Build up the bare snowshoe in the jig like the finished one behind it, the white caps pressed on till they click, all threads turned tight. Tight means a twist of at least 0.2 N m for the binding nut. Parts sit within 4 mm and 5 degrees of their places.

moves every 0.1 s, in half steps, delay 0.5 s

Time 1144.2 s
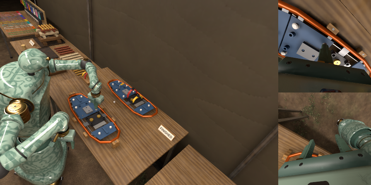C538 R425722391500600500400500498066e379685338 L447739488500600500591500458000e417685555

hold
L500512500
L500522500
L498518501
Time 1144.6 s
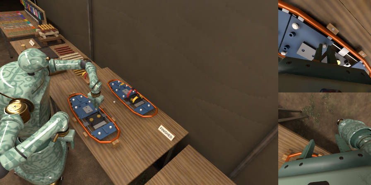C538 R426722391500600500400500498066e379685338 L448739488500600500591500458027e417685554

hold
hold
hold
L500500500500500500473
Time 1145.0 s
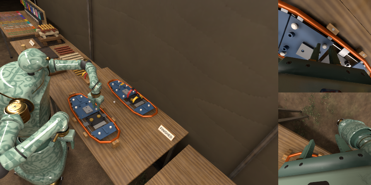C538 R426723391500600500400500498066e379685338 L448742488500600500591500458027e417687554

hold
hold
hold
L500496500
L500492500
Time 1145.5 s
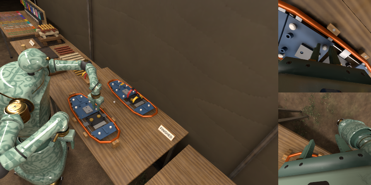C538 R426723391500600500400500498066e379685338 L447743488500600500591500458024e417687555

L500490500
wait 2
L498494501
hold
L498494501500500500519
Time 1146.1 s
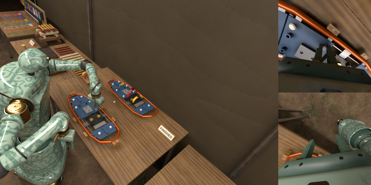C538 R426723391500600500400500498066e379685338 L448742488500600500591500458014e418687554

hold
hold
hold
L501492502
L502474504
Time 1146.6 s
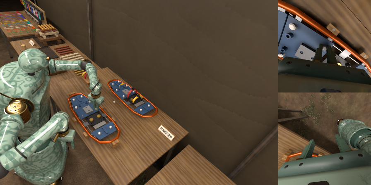C538 R426723391500600500400500498066e379685338 L448742488500600500591500458031e417686554

L514468518
L535480538
L551498557
L562510568
L565516571
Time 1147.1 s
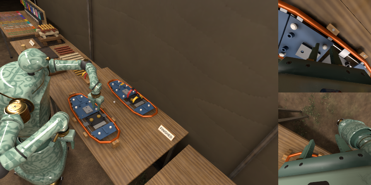C538 R426723391500600500400500498066e379685338 L448740488500600500591500458033e417685555

L566518572
L566518572
L567518574
L559516566
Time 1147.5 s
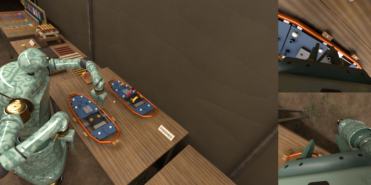C538 R426723391500600500400500498066e379685338 L456737497500600500591500457033e416685559

L545512551
L528508532
L512502513
L503500503
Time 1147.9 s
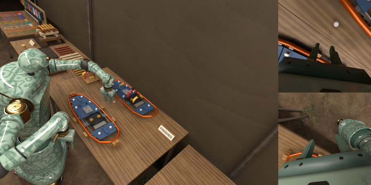C538 R426723391500600500400500498066e379685338 L470741512499600499591500458033e416690560

L500498500
hold
L500506500
L500520500501500497500
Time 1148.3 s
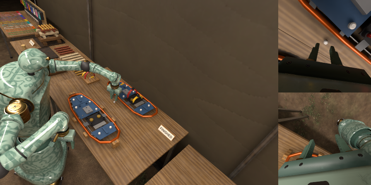C538 R426723391500600500400500498066e379685338 L479744522499600499591500458033e416692559

L500532500
L501534502
L500526500
hold
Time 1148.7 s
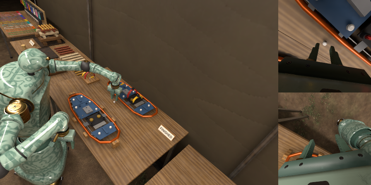C538 R426723391500600500400500498066e379685338 L479744522500600500591500458033e416692559

L497502499
L498500501
hold
hold
